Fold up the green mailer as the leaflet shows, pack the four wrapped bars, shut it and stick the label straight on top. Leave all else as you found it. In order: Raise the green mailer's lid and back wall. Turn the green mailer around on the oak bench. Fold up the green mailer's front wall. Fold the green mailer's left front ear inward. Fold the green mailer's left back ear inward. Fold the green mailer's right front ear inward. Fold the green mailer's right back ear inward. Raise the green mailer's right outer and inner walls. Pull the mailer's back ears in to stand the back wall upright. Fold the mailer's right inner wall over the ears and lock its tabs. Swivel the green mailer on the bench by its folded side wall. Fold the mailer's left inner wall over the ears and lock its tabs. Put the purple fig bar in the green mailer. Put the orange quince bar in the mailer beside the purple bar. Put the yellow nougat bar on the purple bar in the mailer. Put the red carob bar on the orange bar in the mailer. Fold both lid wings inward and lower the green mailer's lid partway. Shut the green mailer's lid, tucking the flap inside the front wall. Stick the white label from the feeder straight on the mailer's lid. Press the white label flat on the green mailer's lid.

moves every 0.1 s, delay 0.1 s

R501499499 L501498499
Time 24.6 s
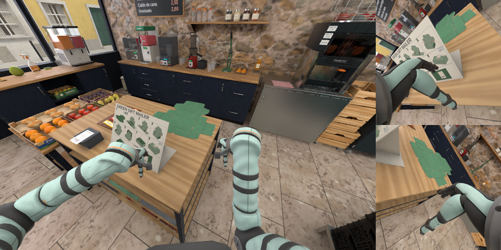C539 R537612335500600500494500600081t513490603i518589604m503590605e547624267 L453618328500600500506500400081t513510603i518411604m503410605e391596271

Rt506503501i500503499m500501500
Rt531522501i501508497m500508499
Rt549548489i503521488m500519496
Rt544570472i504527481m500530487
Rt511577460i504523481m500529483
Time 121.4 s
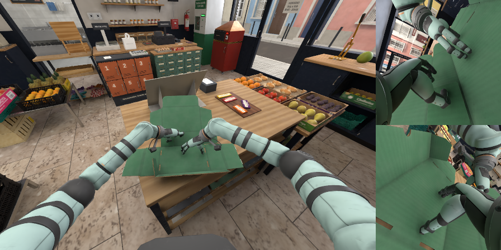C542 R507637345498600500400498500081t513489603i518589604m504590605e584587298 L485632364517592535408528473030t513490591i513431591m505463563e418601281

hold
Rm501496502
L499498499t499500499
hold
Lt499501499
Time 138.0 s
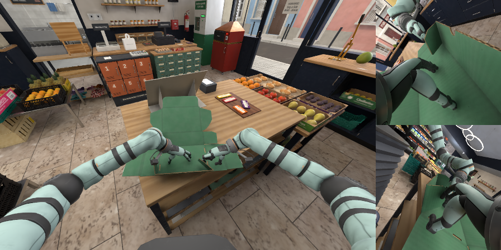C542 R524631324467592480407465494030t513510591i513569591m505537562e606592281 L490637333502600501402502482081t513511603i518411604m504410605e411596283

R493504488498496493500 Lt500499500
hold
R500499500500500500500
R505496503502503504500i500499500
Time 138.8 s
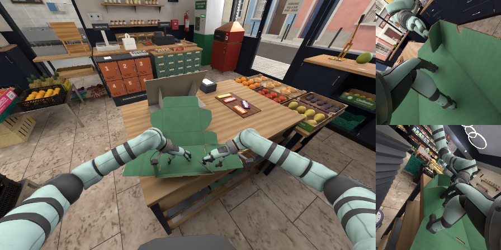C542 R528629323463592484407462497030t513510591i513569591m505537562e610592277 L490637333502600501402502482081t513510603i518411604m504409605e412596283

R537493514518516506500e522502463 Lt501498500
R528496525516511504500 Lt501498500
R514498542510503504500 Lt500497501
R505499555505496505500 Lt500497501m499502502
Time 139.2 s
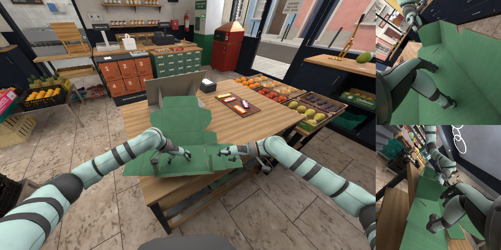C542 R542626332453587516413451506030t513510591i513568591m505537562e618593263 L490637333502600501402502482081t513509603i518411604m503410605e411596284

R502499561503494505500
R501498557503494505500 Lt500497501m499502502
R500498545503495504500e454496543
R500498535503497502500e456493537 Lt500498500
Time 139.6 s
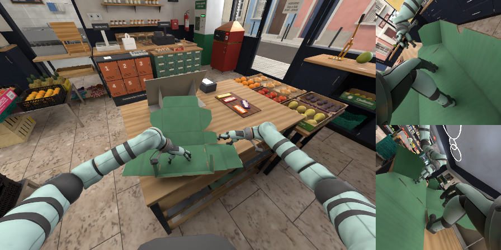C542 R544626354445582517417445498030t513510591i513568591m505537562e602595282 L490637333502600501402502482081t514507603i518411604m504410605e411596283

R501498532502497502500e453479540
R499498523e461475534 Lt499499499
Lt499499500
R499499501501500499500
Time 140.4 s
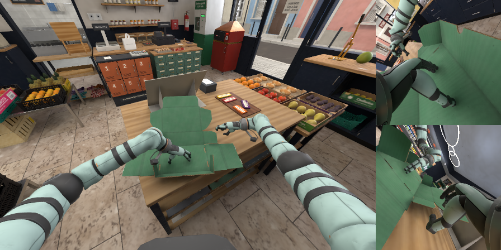C542 R544625370440578517420441490030t513510591i513568591m505537562e582588298 L490637333502600501402502482081t513506603i518411604m503410605e411596283

hold
hold
Lm499503501
hold
hold
hold
hold
Lt500499500
hold
hold
hold
hold
hold
hold
hold
hold
hold
Lm499504501
hold
hold
Lm499504502
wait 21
R494507503502505501500
R489515506504509503500
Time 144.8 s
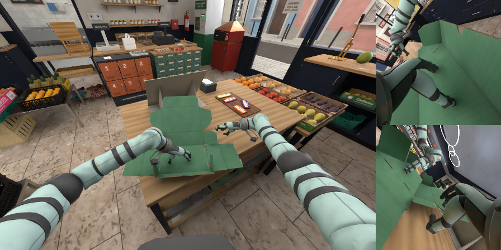C542 R544625370440578517420441490030t513510591i513568591m505537562e582588298 L490637333502600501402502482081t513507603i518411604m503410605e411596283

R487514505505509503500e495521489
R485509503504507501500
R484504501502504501500
R482500498
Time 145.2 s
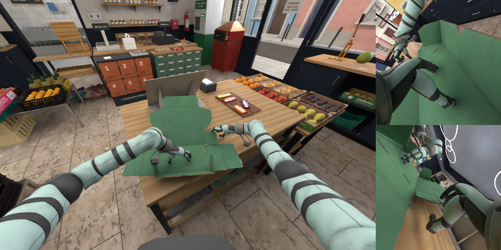C542 R539631373440575527421438496030t513510591i513568591m505537562e581596294 L490637333502600501402502482081t513507603i518411604m503410605e411596283

R482498498
R484498497
R489491492501501499500
R494483487502501498500
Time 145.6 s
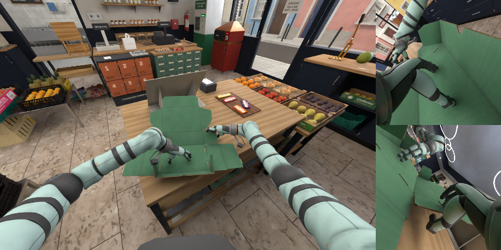C542 R531631372440574529422438497030t513510591i513568591m505537562e579599292 L490637333502600501402502482081t513507603i518411604m503410605e411596283

R495483483503502496500
R492485484503504494500
R487488486502504493500
R483491489500504493500
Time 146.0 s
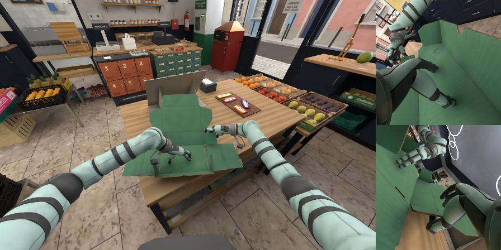C542 R528625366447577535417444498030t513510591i513568591m505537562e587604284 L490637333502600501402502482081t513507603i518411604m503410605e411596283

R481493492499504493500
R479495493499505493500
R477497495499505492500
R476499497498505492500t500501499
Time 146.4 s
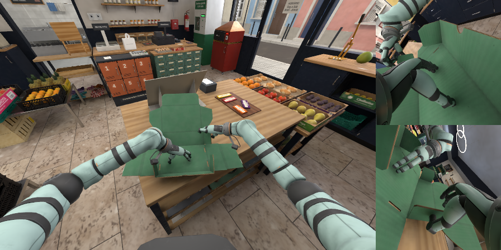C542 R522622363457582537412453503030t513510591i513568591m505537562e590604282 L490637333502600501402502482081t513506603i518411604m503410605e411596283

R476502499498504492500
R476505501497503492500
R477507504497503493500
R479509505497502495500
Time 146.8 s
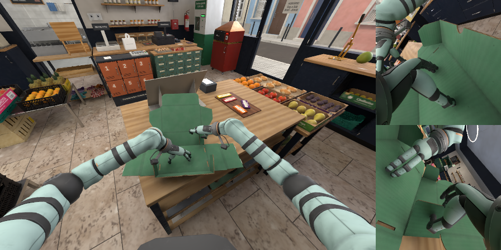C542 R511624362472589537407466512029t513511591i513568591m505537563e587601287 L490637333502600501402502482081t513506603i518411604m503410605e411596283

R483511506498501497500
R487511507499500499500t500499500
R491510507499500500500
R494510505
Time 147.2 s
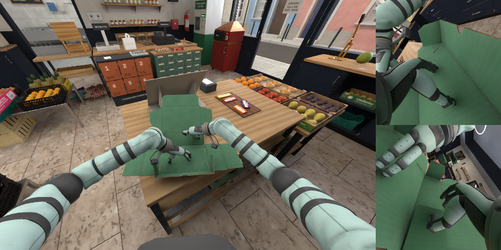C542 R503629365477591534405471514029t513511590i513568591m505537563e579601291 L490637333502600501402502482081t513506603i518411604m503410605e411596283

R496505503
Lm499505501
R500499500
R502497498
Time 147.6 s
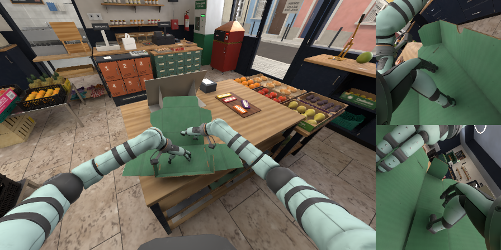C542 R501631366477591534405471515030t513510591i513568591m505537563e576601292 L490637333502600501402502482081t513506603i518411604m503410605e411596283

R510486492501500500500 Lm499505502
R520474486502500501500t501499500
R531469485502498507500
R540469487502495512500
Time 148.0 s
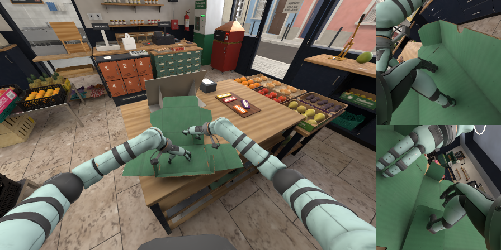C542 R506626363477591536406470514030t513510591i513568591m505537563e583600290 L490637333502600501402502482081t513506603i518411604m504410605e412596283

R544472487501494513500t499500500
R546475486499496512500
R550485484494499512500
R554497482489502512500 Lt501499500
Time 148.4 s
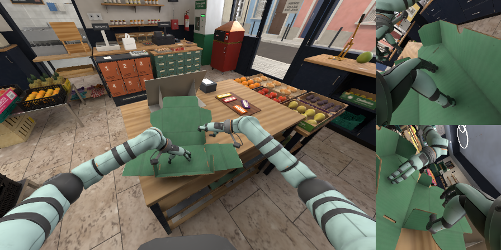C542 R524613357459584535412454508030t513510591i513568591m505537563e598600281 L490637333502600501402502482081t513506603i518411604m503410605e411596283

R557502481487504512500
R557504480488504512500
R552511477491503511500
R547519474495502509500
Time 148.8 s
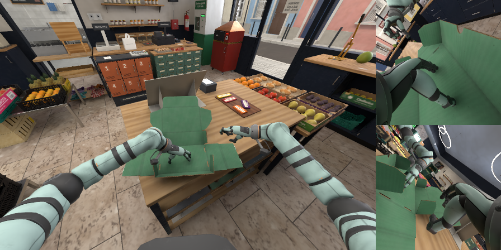C542 R548613349446581524422441521030t512510591i513568591m505537563e610600267 L490637333502600501402502482081t514506603i518411604m503410605e411596283

R543526471498500507500
R537529471500500505500
R522519481501500503500
R507507493 Lt500499500
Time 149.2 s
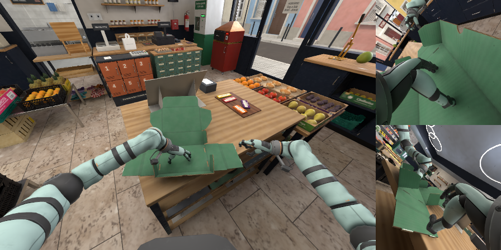C542 R566624337437575522429434525030t512510591i513568591m505537563e614605252 L490637333502600501402502482081t514506603i518411604m503411605e411596283

R500501499 Lt499501501
hold
Lt499501500
Lt499500500m499504501
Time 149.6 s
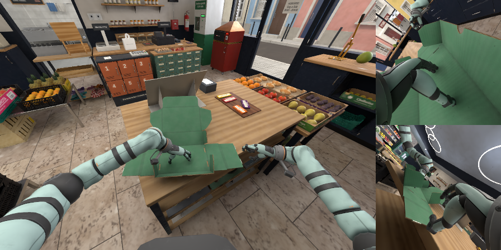C542 R568626335437574522430433524030t512510591i513568591m505537563e614605250 L490637333502600501402502482081t514506604i518411604m503411605e411596284

Lt500500499
Lt500499500
hold
Lt500498500
Lm499503501
hold
hold
hold
Lm499504502
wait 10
Lt499499501
hold
hold
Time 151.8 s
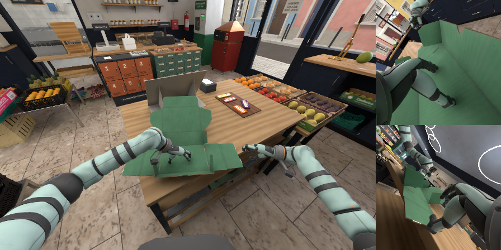C542 R568625335437574522430433524030t512510591i513568591m505537563e614605250 L490637333502600501402502482081t513506603i518411604m503411605e411596283

R498515500t500502500i500498500 Lm500503502
R496530500t501505500i501495500
R494533500
R492529500t500502500i500498500 Lt499500499
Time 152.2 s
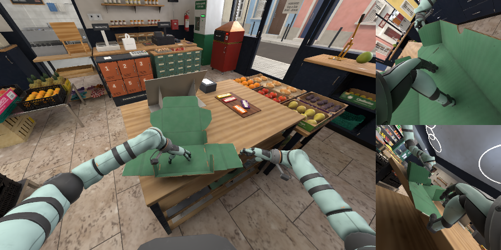C542 R567634335436574522430433524026t513512591i513565591m505537563e611608251 L490637333502600501402502482081t513506604i518411604m504410606e411596284

R485517499t501508498i501492497m500500498 Lm499503501
R479505498t500501500i500499500m501500500
R476499497t501505499i501493498m500500499 Lt500499500
R477497497t500498501i499503502m500500501e498502498
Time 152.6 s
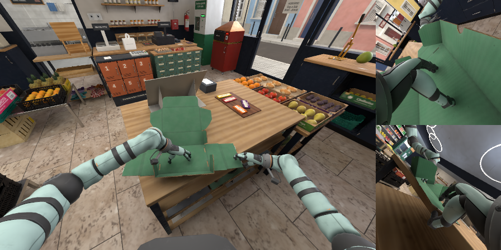C542 R561641335436574522430433524018t513518590i514560590m505537561e606612251 L490637333502600501402502482081t513506603i518411604m504410605e411596283

R484493499499500498500e503498499
R490488500498500496500i499504501
R490484506498500496500t500499500i500502500
R488484512499500496500
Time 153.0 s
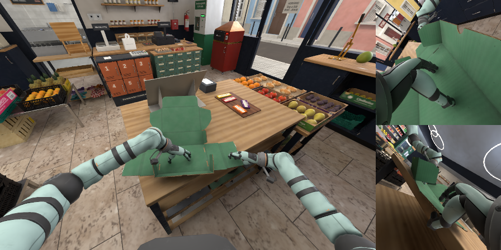C542 R554637334440577521427436526021t513516591i514563592m505537562e607612251 L490637333502600501402502482081t513505603i518411604m503412605e411596284

R487485514499500495500 Lt500503501m500500501
R487485515498500494500 Lt500504500m501497500
R487481514 Lt500504500m502495500
R487475513 Lt500503499m502493500
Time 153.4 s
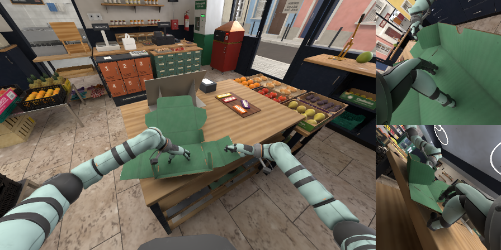C542 R550631340446582519423442527023t513514591i514563592m505537562e608608257 L490637334502600502402502481081t513508604i518411604m501417605e411596283

R484471513 Lt500503499m503492500
R480468512 Lm503491500
R475469507t501501500 Lm504491501
R472471501500500500500 Lm504490500
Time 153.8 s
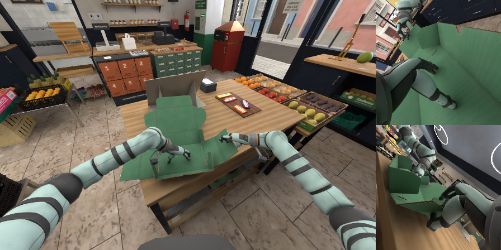C542 R543619345446582519423443527023t513514591i514563592m505537562e609604264 L490637333502600502402502481081t513511603i518411604m502415605e411596283

R470476497 Lt500499500m504490500
R467480496t500502499 Lm504490499
R465486497 Lm503492500
R463490498500500500500t500503499
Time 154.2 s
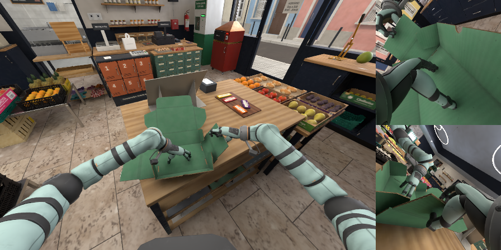C542 R529609344446582519422443527024t514514591i514563592m505537563e608601270 L490637333502600501402502481081t513511603i518411604m504406605e411596283

R461496498498500497500 Lm501499501
R460501497497500493500m500498499 Lm501503501
R461506496497500491500t502505498 Lm500506501
R464510497497500492500t503507498 Lm501507501
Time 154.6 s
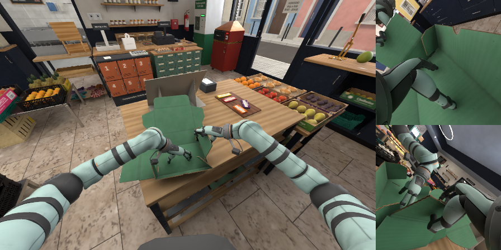C542 R512609343454587516418451528026t511512592i514563592m505538563e602599278 L490637333501600501402501481081t512511603i518411604m504403604e411596283

R477507499498500496500t505507497m500497500 Lm501506501
R494503500t506508497m500497500 Lt501499500m502505501
R519495501500500507500t507509497m499497500 Lt501499501m502503502
R542488503502500512500
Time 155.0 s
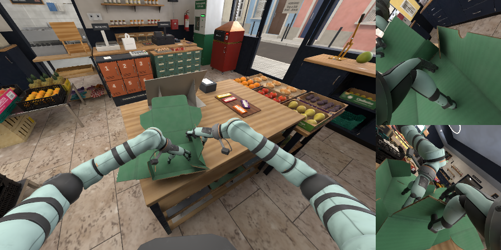C542 R507611343459590515415456528025t511513591i514563592m505538561e597597284 L490637333502600501402502481081t513510603i518411604m504410604e411596283

R553491502503501511500t507507497m499497501 Lt500499500
R556497502502501508500m500497501 Lt499498500
R553499502t505506497m500497501 L499504498499500502500
R549496504t503504498 Lm499503501
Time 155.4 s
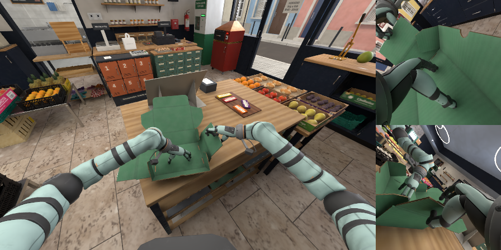C542 R527609344448583518421445527020t516517589i514563592m504536562e608598272 L490637333502600501402502481081t513510603i518411604m505409605e411596283

R542484505499500499500t501502499 Lt500498500m499504501
R533473506499498495500t497497502m501502500
R519472510497494489500t495495503 Lt500497501m498504502
R505476514495489483500 Lt500496501m498504502
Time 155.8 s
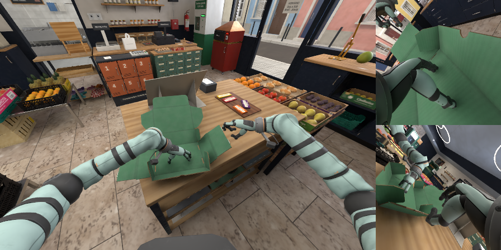C542 R545602346449585517420447527015t518521588i514563592m505534563e615592270 L490637333502600501402502481081t513509603i518411604m505409605e411596283

R498478517495487480500t497497501 Lt501495501m498504502
R497479516496488480500 L498504500
R498486509498493487500
R499494503t500499500 Lt500497500
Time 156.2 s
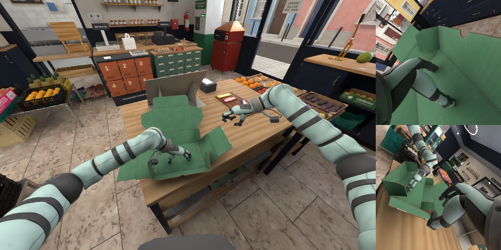C542 R546593352472596504405472514021t514516590i514563592m506536563e610575287 L490637333502600501402502482081t513507603i518411604m504409605e411596283

Lt500498500m497505501
hold
Lm497506501
Rt500499501i500501502
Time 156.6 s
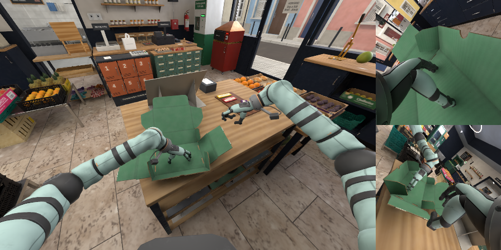C542 R546592353476597503404476512022t513515590i514563592m506536563e609573288 L490637333502600501402502482081t513507603i518411604m504410605e411596283

Rt500495508i500507509m499501511
Rt502486513i501517513m498511528 Lm498505502
Rt501479512i502522510m498536540
Rt501479506i504517504m499546531
Rt498487500m500541515 Lm497505502
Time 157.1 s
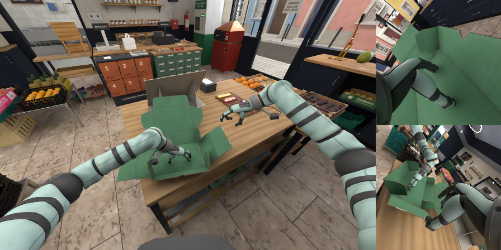C542 R546592353476597503404476512047t515503603i514580605m504545590e609573288 L490637333502600501402502482081t513507603i518411604m504410605e411596283

Rt498494499i503502500m500525502
Ri501501500m500512500 Lm497506502
hold
Rm500502500
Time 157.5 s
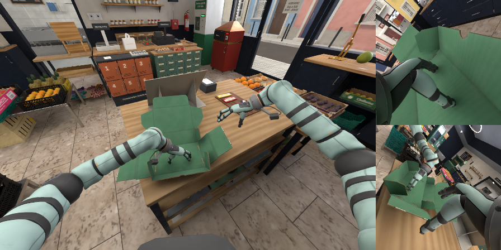C542 R546592353476597503404476512081t513490603i518588605m503588605e609573288 L490637333502600501402502482081t513507603i518411604m504410605e411596283

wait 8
Lm497506501
hold
hold
hold
Lt501498501
hold
hold
hold
hold
hold
hold
hold
Lm498506502
hold
hold
hold
hold
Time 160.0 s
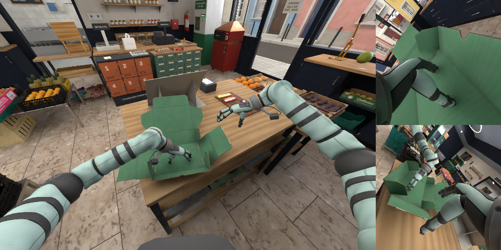C542 R546592353476597503404476512081t513490603i518589604m503590606e609573288 L490637333502600501402502482081t514507603i518411604m504410605e411596283

hold
hold
hold
hold
hold
hold
Lt502499500
hold
hold
hold
hold
hold
hold
Lt501498500
hold
Lm497506502
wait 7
Lt500499500
hold
Lt500499501
Lm498506501
hold
hold
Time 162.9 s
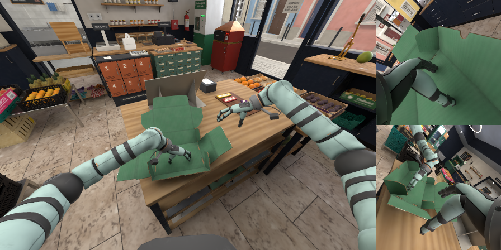C542 R546592353476597503404476512081t513490603i518589604m503590606e609573288 L490637333502600501402502482081t514506603i518411604m503410605e411596283

Lt500500499
hold
hold
Lt499499500
hold
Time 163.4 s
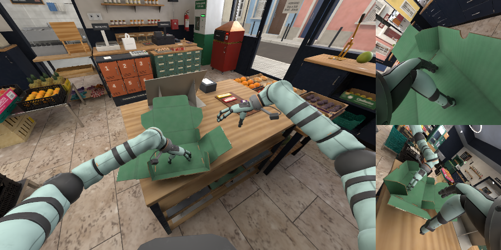C542 R546592353476597503404476512081t513490603i518589604m503590606e609573288 L490637333502600501402502482081t514507603i518411604m503410605e411596283

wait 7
Lm498505502
hold
hold
hold
R490504503502498499500t500506501i500499500m500498499
R480509506505496497500t500511501i500493501m500493500
R476511508506495496500t500515501i500488501m500488500
R476511508507495496500t500513500i500486500m500487500
